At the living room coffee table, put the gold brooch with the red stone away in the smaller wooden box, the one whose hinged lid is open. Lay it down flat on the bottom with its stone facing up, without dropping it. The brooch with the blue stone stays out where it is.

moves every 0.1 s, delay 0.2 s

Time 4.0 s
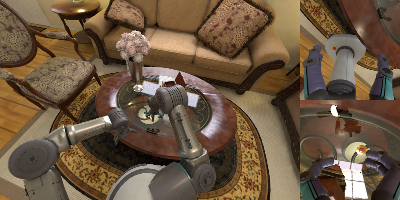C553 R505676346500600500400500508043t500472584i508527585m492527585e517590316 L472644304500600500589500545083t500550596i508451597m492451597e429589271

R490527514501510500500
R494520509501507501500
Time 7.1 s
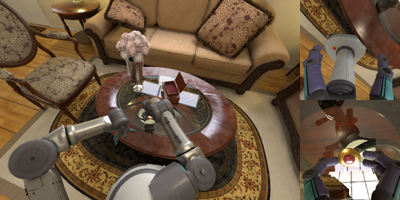C553 R498697356500600500405500531033t500478584i508522585m492522585e512615321 L472644304500600500589500545083t500550596i508451597m492451597e429589271

R500502501t500503500i500495500m500495500
Rt500499500i500499500m500499500
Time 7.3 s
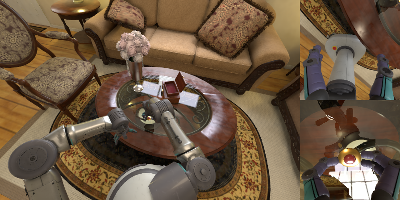C553 R498697356500600500405500531030t500478584i508519585m492519585e512615321 L472644304500600500589500545083t500550596i508451597m492451597e429589271

Rt500501499i500498499m500498499
Rt500503499i500497499m500497499
Rt500504499i500498499
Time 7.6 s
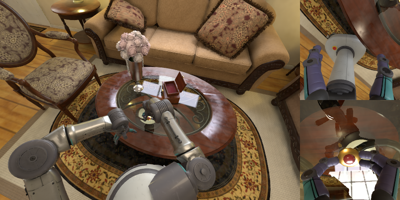C553 R498697356500600500405500531028t500478584i508518585m492518585e512615321 L472644304500600500589500545083t500550596i508451597m492451597e429589271

Rt500505499i500496499m500496499
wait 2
R500498500
R501492501
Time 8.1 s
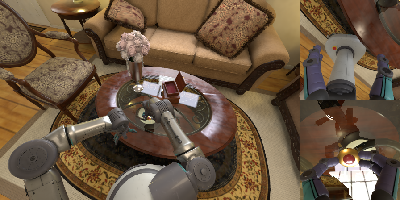C553 R498697356500600500405500531027t500479584i508517585m492517584e512615321 L472644304500600500589500545083t500550596i508451597m492451597e429589271

R503482503
R505473507502501500500t500506498m500496499
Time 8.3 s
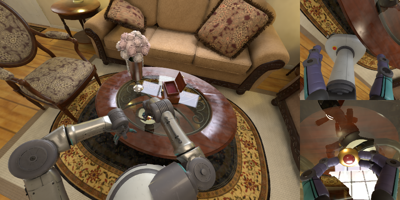C553 R498696356500600500405500531026t500479584i508517585m492517584e512615321 L472644304500600500589500545083t500550596i508451597m492451597e429589271

R509466512508503499500
R514463517514505499500
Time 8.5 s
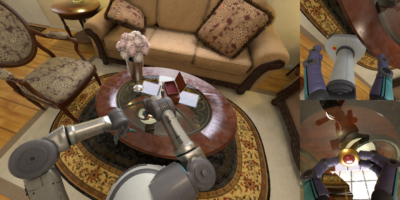C553 R499691357500600500405500531026t500479584i508517585m492517585e513611321 L472644304500600500589500545083t500550596i508451597m492451597e429589271

R519465522516506499500
R522469526516506500500
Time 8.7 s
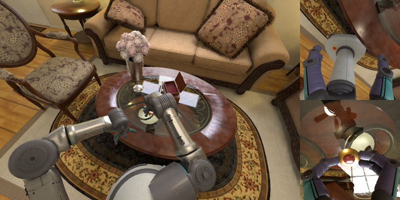C553 R501684360501600508406498533026t500479584i508517585m492517585e513605320 L472644304500600500589500545083t500550596i508451597m492451597e429589271

R524473529517506500500
R526477531517506500500
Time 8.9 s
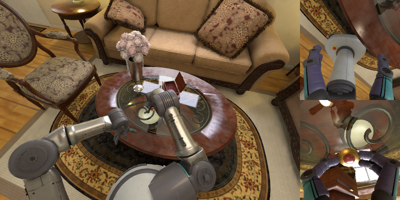C553 R506676365502598520407494537026t500479584i508517585m492517585e514598319 L472644304500600500589500545083t500550596i508451597m492451597e429589271

R527481532517506501500
R528484533517506501500
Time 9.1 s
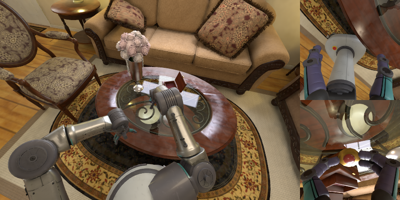C553 R511670372503595532409489540026t500479584i508517585m492517585e516594318 L472644304500600500589500545083t500550596i508451597m492451597e429589271

R529487535517506501500
R530491535517505502500
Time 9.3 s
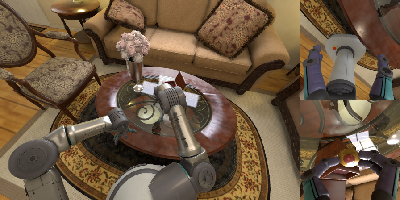C553 R517666379504590544411483543026t500479584i508517585m492517585e519593318 L472644304500600500589500545083t500550596i508451597m492451597e429589271

R530495536517505502500
R530499536516505502500
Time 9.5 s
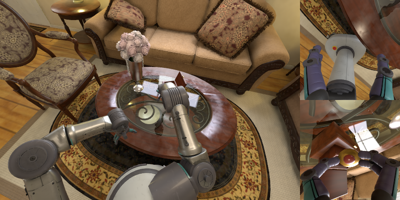C553 R523663387505584554413477544026t500480584i508517585m492517585e522594320 L472644304500600500589500545083t500550596i508451597m492451597e429589271

R527505534510503502500
R524509530504501501500
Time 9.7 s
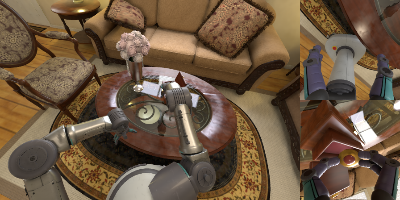C553 R530662395506577564415470544026t500480584i508516585m492517585e526597322 L472644304500600500589500545083t500550596i508451597m492451597e429589271

R517511522
R510512513
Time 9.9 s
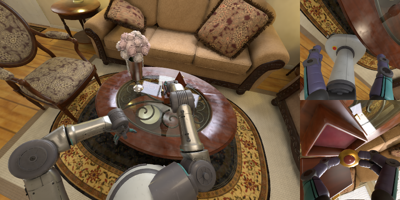C553 R535663402506573568417466543026t500480584i508516585m492517585e531603324 L472644304500600500589500545083t500550596i508451597m492451597e429589271

R504508506
hold
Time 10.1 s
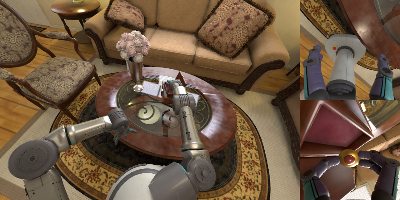C553 R539665406506573568416466543026t500480584i508516585m492517585e534611326 L472644304500600500589500545083t500550596i508451597m492451597e429589271

hold
hold
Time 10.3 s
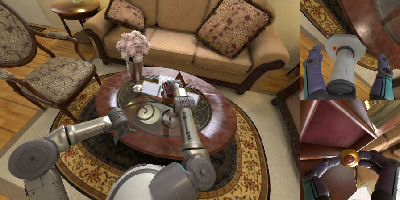C553 R539667406506573569416466543026t500480584i508516585m492517585e536616326 L472644304500600500589500545083t500550596i508451597m492451597e429589271

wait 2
R499502501
hold
R500502501
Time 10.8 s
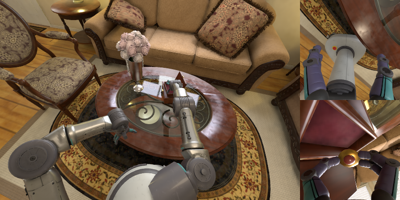C553 R539667406506573569416466543026t500480584i508516585m492517585e536616326 L472644304500600500589500545083t500550596i508451597m492451597e429589271

hold
hold
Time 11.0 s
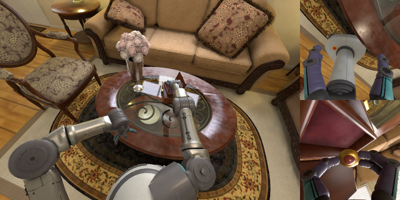C553 R539667407506573569416466543026t500480584i508516585m492517585e535616326 L472644304500600500589500545083t500550596i508451597m492451597e429589271

hold
R500503501501499500500
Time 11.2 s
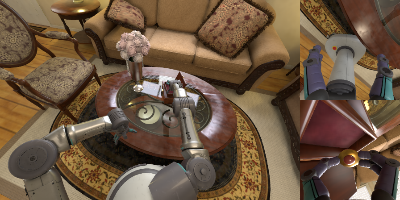C553 R539667407506573569416466543026t500480584i508516585m492517585e535616326 L472644304500600500589500545083t500550596i508451597m492451597e429589271

R500505502502499499500
R501507503503499499500
R501507503503498499500
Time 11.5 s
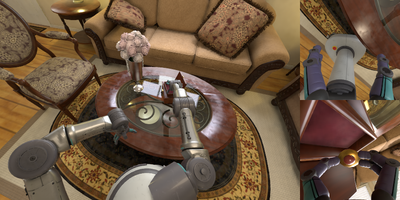C553 R539667407506572569416466543026t500480584i508516585m492517585e536617326 L472644304500600500589500545083t500550596i508451597m492451597e429589271

R501507502
R500506501
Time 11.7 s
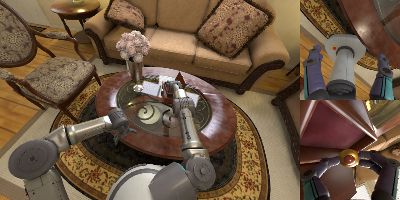C553 R539668407506571571416466541026t500480584i508516585m492517585e536618326 L472644304500600500589500545083t500550596i508451597m492451597e429589271

R500507500
R500507501
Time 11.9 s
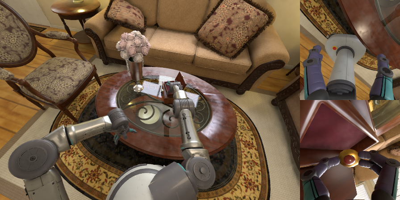C553 R539670408505570571415466540026t500480584i508516585m492517585e536620326 L472644304500600500589500545083t500550596i508451597m492451597e429589271

R500507501
R500507501
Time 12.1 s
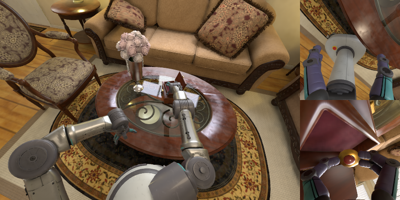C553 R539671407505570571415466540026t500480584i508516585m492517585e536621326 L472644304500600500589500545083t500550596i508451597m492451597e429589271

R500507501
R500507501
